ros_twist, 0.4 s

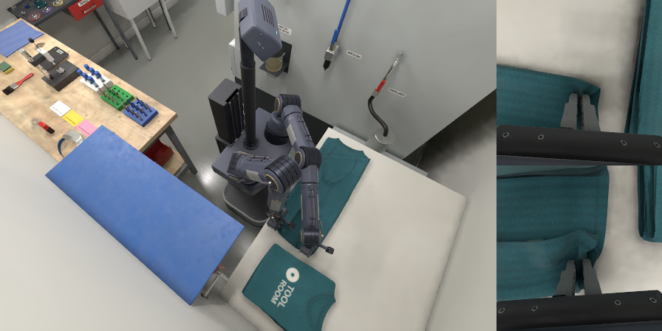R 324 -268 878, 21 -1 -98, -1 -100 0, 11. L 506 -284 878, 21 -1 -98, -1 -100 1, 6. Base. Camera 349 -512 2055, -26 33 -91, 82 57 -3

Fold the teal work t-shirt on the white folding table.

right_twist: {linear: {x: -0.001, y: 0.008, z: 0.000}, angular: {x: 0.00, y: -0.01, z: 0.00}}
right_gripper: {position: 0.006}
left_twist: {linear: {x: -0.002, y: 0.008, z: 0.000}, angular: {x: 0.00, y: 0.00, z: 0.00}}
left_gripper: {position: 0.001}
cmd_vel: {linear: {x: 0.000, y: 0.000}, angular: {z: 0.000}}
